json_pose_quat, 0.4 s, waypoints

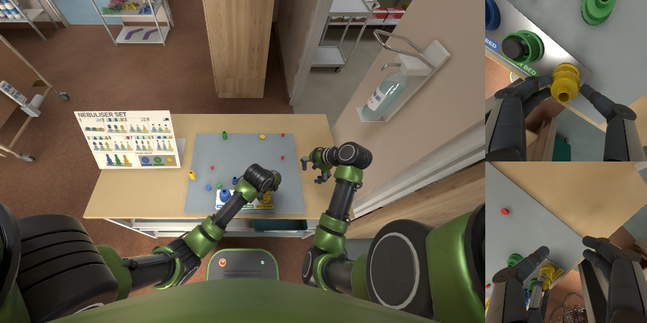R 455 -289 988, 0 0 -100, -72 -70 -1, 51, tips 0 -35 145, 12 33 146, -12 33 147. L 402 -102 908, -1 4 -100, 54 -84 -4, 43, tips 0 30 145, 12 -29 146, -12 -30 147. Base. Head 0 60. Camera 99 -1 1711, 50 0 -87, 0 -100 0
{"right": {"position": [0.455, -0.289, 0.988], "rotation": [0.002, -0.921, 0.390, -0.002], "gripper": 0.051, "thumb": [0.000, -0.035, 0.145], "index": [0.012, 0.033, 0.146], "middle": [-0.012, 0.033, 0.147]}, "left": {"position": [0.402, -0.102, 0.908], "rotation": [0.021, -0.959, -0.283, 0.000], "gripper": 0.043, "thumb": [0.000, 0.030, 0.145], "index": [0.012, -0.029, 0.146], "middle": [-0.012, -0.030, 0.147]}, "base": [0.000, 0.000, 0.000], "head": [0.000, 1.050]}

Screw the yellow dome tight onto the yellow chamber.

{"right": {"index": [0.012, 0.032, 0.146]}, "left": {"gripper": 0.019, "thumb": [0.000, 0.021, 0.144], "index": [0.012, -0.022, 0.147], "middle": [-0.012, -0.022, 0.146]}, "head": [-0.002, 1.050]}
